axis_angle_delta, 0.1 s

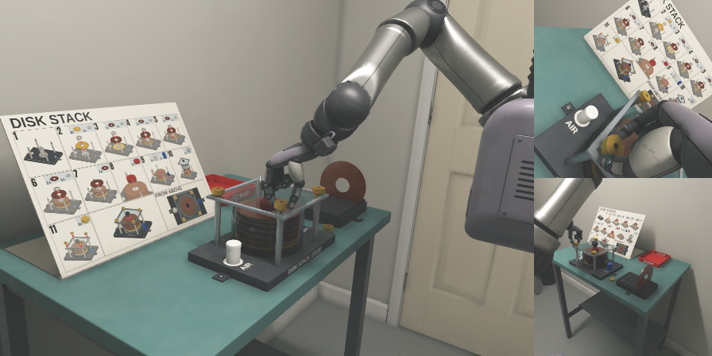R 410 112 144, 0 0 -100, 100 8 0, 10, tips 13 24 104, 13 56 105, 6 37 56, -8 34 51. Base. Camera 48 738 388, 52 -81 -27, -84 -55 5

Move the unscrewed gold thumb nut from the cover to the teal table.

position: 0.0 -0.1 0.1; rotation: 0.00 -0.01 1.00 20.1; gripper: 0.0; thumb: 0.1 1.3 -0.4; index: 0.2 -1.3 -0.4; middle: 0.0 0.0 -0.1; ring: 0.0 0.0 -0.1
